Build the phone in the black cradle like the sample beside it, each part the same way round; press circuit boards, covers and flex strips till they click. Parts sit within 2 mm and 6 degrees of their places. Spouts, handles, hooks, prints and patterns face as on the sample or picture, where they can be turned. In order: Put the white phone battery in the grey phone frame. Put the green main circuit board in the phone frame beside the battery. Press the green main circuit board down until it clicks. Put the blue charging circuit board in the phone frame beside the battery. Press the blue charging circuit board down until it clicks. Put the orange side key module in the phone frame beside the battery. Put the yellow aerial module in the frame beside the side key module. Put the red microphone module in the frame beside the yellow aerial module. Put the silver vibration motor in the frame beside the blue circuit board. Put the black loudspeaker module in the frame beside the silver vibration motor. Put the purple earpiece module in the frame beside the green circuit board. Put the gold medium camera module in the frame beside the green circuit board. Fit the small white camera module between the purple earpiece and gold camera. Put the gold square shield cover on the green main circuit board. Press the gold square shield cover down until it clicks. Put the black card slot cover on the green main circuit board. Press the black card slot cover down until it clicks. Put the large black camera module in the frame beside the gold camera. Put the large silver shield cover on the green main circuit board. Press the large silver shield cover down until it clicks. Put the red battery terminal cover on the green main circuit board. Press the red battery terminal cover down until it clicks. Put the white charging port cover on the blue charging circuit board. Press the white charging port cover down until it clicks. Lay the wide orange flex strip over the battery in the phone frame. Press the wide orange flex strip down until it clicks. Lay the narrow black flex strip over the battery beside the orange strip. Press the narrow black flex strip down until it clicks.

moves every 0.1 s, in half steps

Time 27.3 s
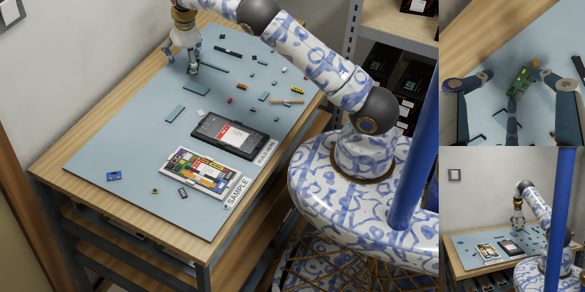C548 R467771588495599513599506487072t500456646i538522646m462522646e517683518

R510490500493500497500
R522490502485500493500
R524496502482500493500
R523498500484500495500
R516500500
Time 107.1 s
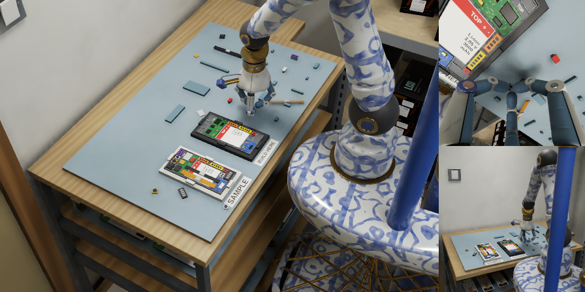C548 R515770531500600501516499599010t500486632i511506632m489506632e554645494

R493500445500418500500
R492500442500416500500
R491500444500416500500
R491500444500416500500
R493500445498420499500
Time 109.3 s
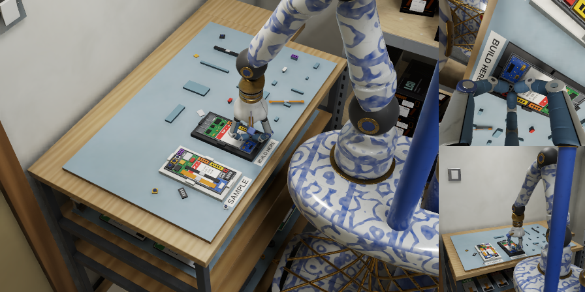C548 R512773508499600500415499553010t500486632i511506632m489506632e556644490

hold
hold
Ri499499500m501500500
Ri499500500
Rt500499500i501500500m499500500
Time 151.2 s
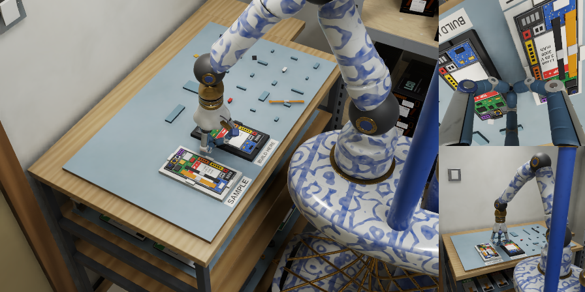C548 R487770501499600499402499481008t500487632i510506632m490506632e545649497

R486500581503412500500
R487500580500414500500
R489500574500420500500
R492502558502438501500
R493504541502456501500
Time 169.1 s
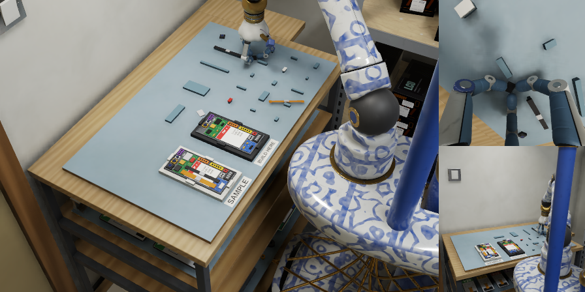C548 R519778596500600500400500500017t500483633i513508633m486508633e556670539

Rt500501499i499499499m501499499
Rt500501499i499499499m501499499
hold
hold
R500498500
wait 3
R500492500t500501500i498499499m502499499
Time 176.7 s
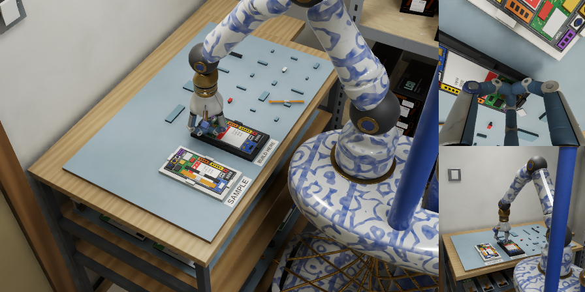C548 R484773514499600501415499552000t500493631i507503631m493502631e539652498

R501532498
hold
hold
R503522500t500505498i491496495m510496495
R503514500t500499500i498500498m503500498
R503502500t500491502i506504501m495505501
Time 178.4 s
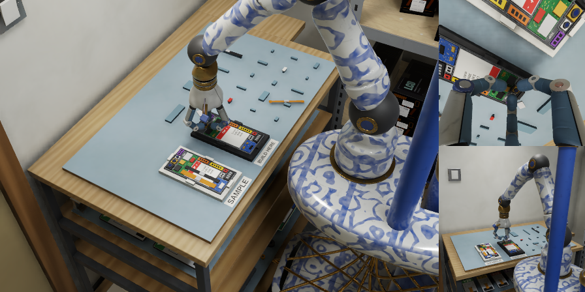C548 R484768515500600500415500552021t500482633i516509633m484509633e543650497

B510477500
B511476500
B506486500
R501498496
hold
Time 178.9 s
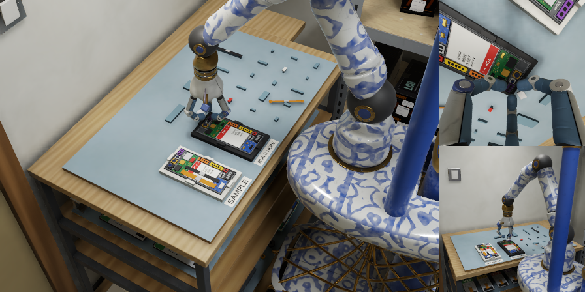C548 R485768523500600500415500552021t500482633i516509633m484509633e543650506

hold
hold
hold
hold
R501500508500502500500t500495500i504503500m496502500
R502500520500506500500t500491500i507504500m493504500
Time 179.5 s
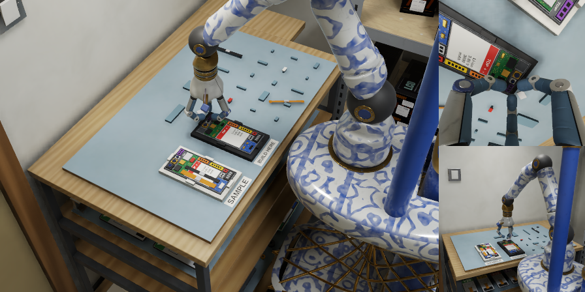C548 R485768524500600500415500553022t500481633i517509633m484510633e543650506

R505500545500516500500
R508500573500524500500t500496500
R509500597500532500500
R510500611500536500500
R513500618500538500500
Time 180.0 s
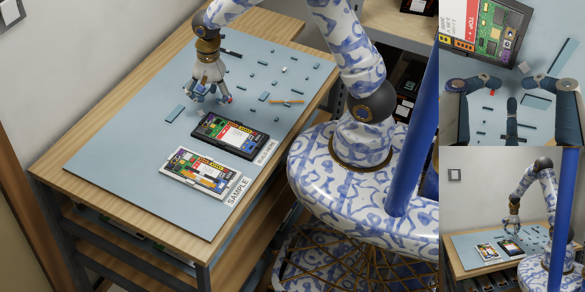C548 R486768544500600500429500571037t500473633i523513633m477513633e542653513

R513500618500538500500
R513500618502540501500
R513500618502540501500
R513500621503538500500
R513500621503538500500
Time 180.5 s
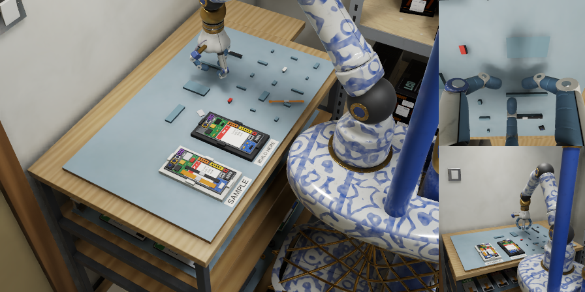C548 R490768575500600500458500591037t500473633i523513633m477513633e539661526

R513500618502538501500
R513500618502540501500
R511500617500538500500
R511502620500538500500
R511508617502538501500
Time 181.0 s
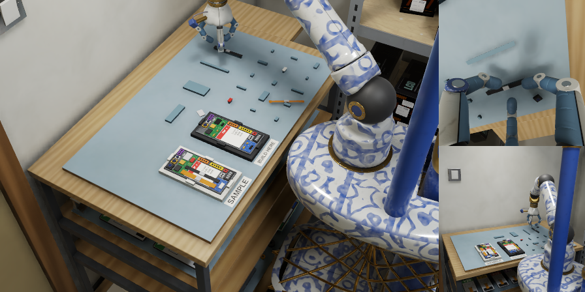C548 R493768606500600499492501600037t500473633i523513633m477513633e535677542

R512514610503536500500
R508522586503528500500
R507528562502520501500
R502524532
R500518513502504501500
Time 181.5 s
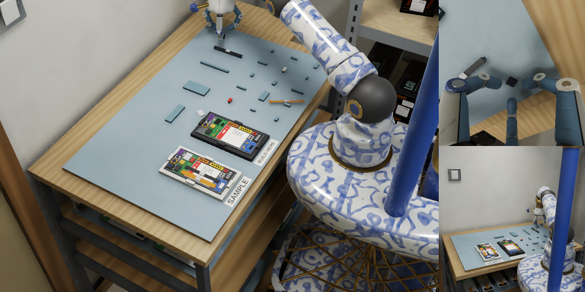C548 R495773625500600499514501599037t500473633i523513633m477513633e535700555

hold
hold
hold
R500502500t500504500i497499500m502498500
R500506500t500509500i493496500m507496500
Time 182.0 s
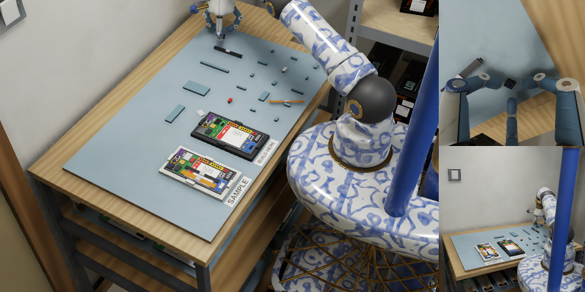C548 R495774626500600500515500599036t500474633i522513633m478513633e535700556

R502510501502500501500t500504500i497498500m504498500
R502512501t500500499i499499499m501499499
R501510498t500499500i498499500m502499500
R500508500501498498500t500503500i496498500m504498500
hold
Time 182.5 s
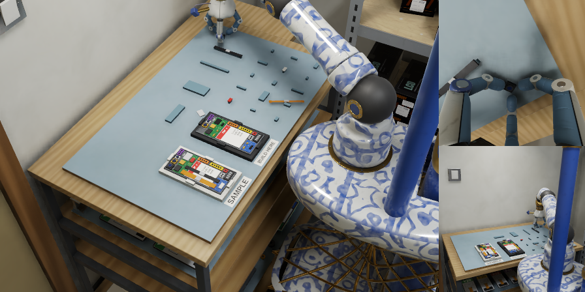C548 R495777626500600501514499599024t500479632i517510633m483510633e535700555

R500500500500500500500t500504500i496498500m504497500
Rt500504500i497498500m503498500
Rt500504500
Rt500500499i498499499m502499499
hold
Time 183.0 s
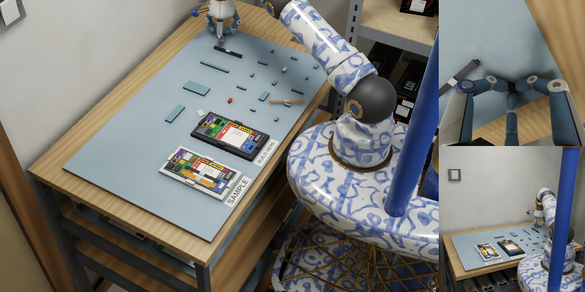C548 R495777626500600501514499599016t500484633i514508633m486508633e535700555

hold
hold
Rt500501500
hold
hold
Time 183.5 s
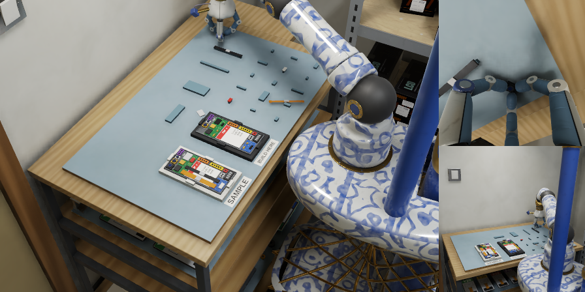C548 R495777626500600501514499599016t500483632i513508632m487507632e535700555

R501492498i498499499m502499499
R501482498
R499472494
R499468486500502500500
R495472462500504500500
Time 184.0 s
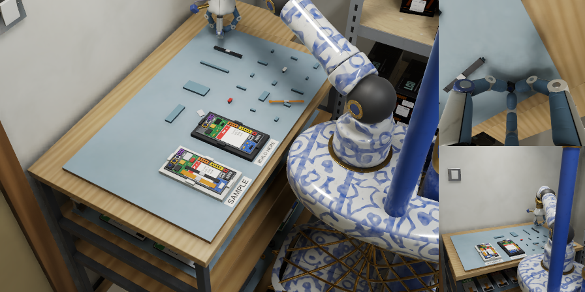C548 R495772624500600501515499599016t500483632i513508632m487507632e535696554

R490480436500508500500
R486490409500510500500
R486496393500512500500
R485498385498512499500
R483498384498512499500
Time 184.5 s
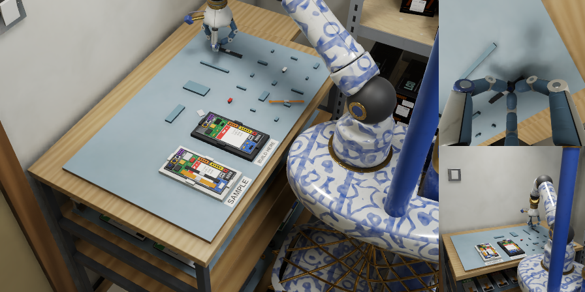C548 R492770602499600502523498597016t500483632i513507632m487507632e533674538

R483500384498512499500
R485500385498514499500
R485500385497514500500
R485500388497512500500t500502499
R484500387498512499500
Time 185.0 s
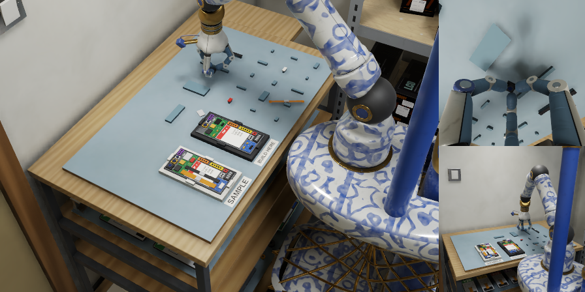C548 R488770572499600501534499594016t500483632i513508632m487507633e533661520

R484500387498512499500
R484500387498512499500
R485500388498512499500
R484500387498514499500
R484500387497514500500
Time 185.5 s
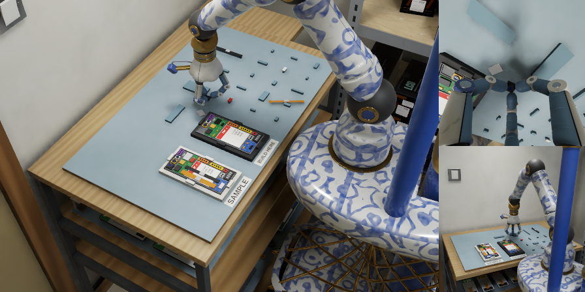C548 R483770542500600501545499589015t500483632i513508633m487507633e534655504

R484500389499512502500
R486500396500510500500
R488502419498508499500
R492504442498506499500
R495504471
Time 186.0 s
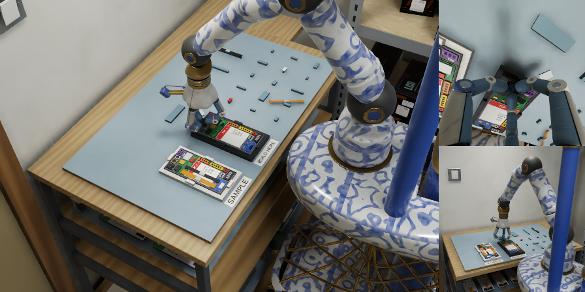C548 R480771518500600501553499585015t500483632i513508633m487507633e535653493

R499504489499502502500
hold
hold
hold
R500502500
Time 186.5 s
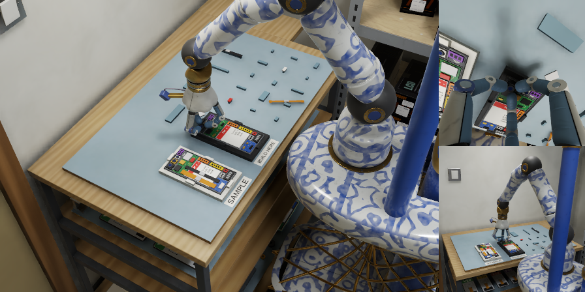C548 R480771517499600501554500584015t500483632i513508633m487507633e535653493

R500504500498498499500
R500506500500498497500
R500506500501498498500
R500506500
R502504501500498500500
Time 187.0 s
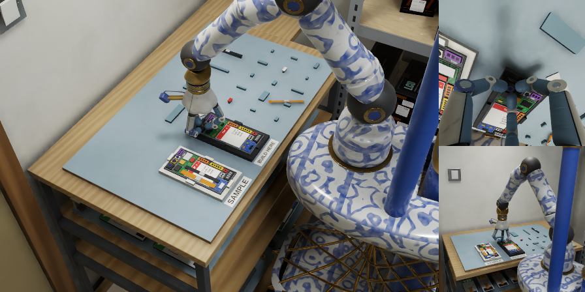C548 R480773517500600501552499585015t500483632i513508633m487507633e534653493

hold
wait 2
Rt500501499i499500499m501500499
Rt500499500i499500500m500499500
Ri501500500m499500500
Rt500498500i502501500m498501500
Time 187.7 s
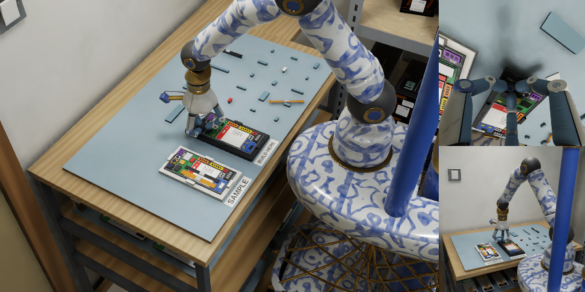C548 R480773517500600501552499585016t500483632i513508632m487507632e534654493

Ri503501500
hold
Rm499501500
hold
R500494500
R500486500
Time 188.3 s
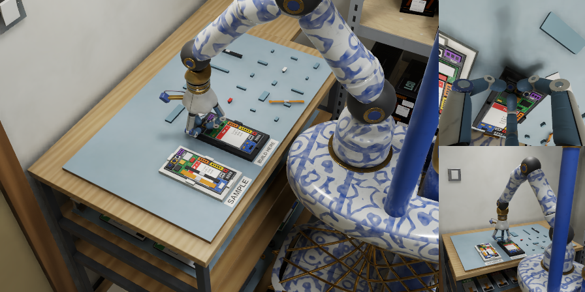C548 R480772517500600501552499585020t500481632i516509633m485509632e534653493

R500480500i501501500m499501500
R500478500
R500482500
Rt500500501
hold
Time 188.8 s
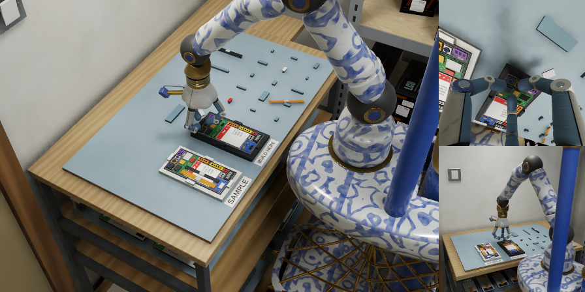C548 R480768517500600501552499585022t500481633i517510633m484510632e537652493

hold
R500498500t500494500i505503500m495503500
Rt500489500i509506500m490506500
R497498507499494502500t500486503i513508505m486508505
R492498519499484504500t500486508i515509511m484509511
R480498543497464510500t500486513i513507513m487507513
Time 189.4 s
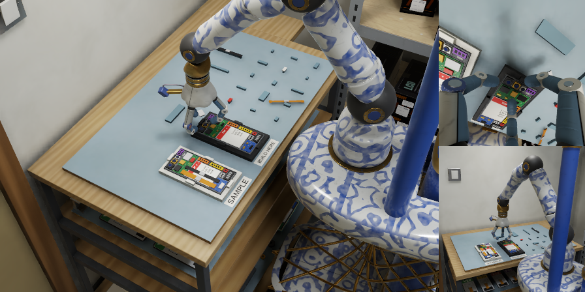C548 R479768519499600500548500588053t500466637i530518638m470518638e537652494

R470500566496446515500
R468504572496444517500e497514567
R473508563497450516500t500499501
R484510539500468510500
R493510515t500499500
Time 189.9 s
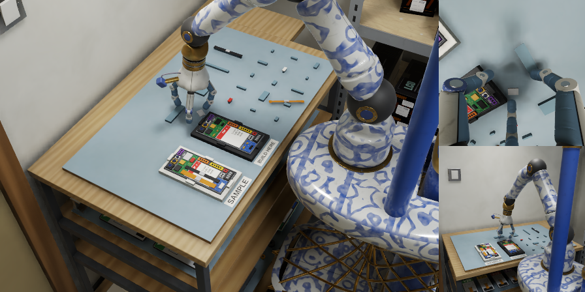C548 R472769533488599495507506600071t500457647i538522647m462522647e535655507

R499506502500498503500t500499500
hold
hold
hold
R500502500
R502504501
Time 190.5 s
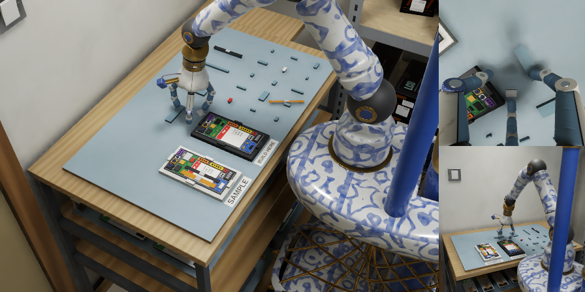C548 R472770534487599495506506600072t500456647i538522647m462522647e535655508

R502508501
R500508500
R500508500
R500506500
R498502499
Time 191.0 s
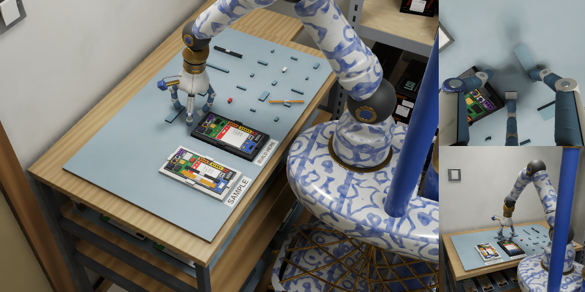C548 R472772534487599495506506600072t500456647i538522647m462522647e534656509

R493500497
R483500492
R479500488
R482500491
R489498494
